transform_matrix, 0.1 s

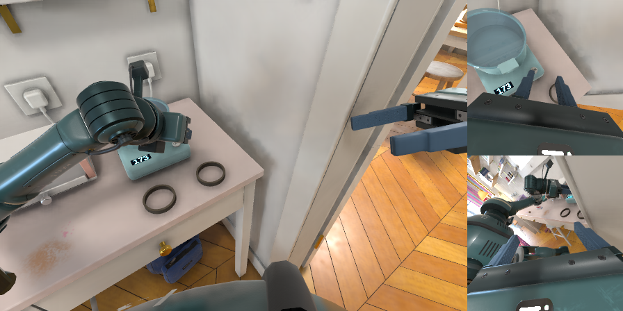R 375 -124 246, -18 94 -28, 90 5 -43, 110. L 466 208 121, 70 0 -71, 1 -100 1, 43. Camera 109 15 435, 70 13 -70, 19 -98 0
right matrix: 0.393 0.901 -0.182 0.375 0.330 0.047 0.943 -0.124 0.858 -0.431 -0.279 0.246; gripper: 0.110
left matrix: 0.712 0.006 0.702 0.466 0.009 -1.000 -0.001 0.208 0.702 0.007 -0.712 0.121; gripper: 0.043

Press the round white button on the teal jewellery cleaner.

left matrix: 0.712 0.006 0.702 0.445 0.009 -1.000 -0.001 0.201 0.702 0.007 -0.712 0.151; gripper: 0.083
